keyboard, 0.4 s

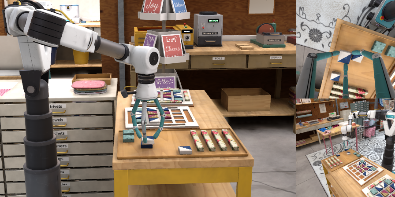R -8 541 1513, 0 100 0, 17 0 99, 49, tips 0 -31 199, 27 16 199, -26 15 199. Base. Camera 605, 0 25 97, 100 1 0

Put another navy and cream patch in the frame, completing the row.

> d21 r5 w79 e1 x15
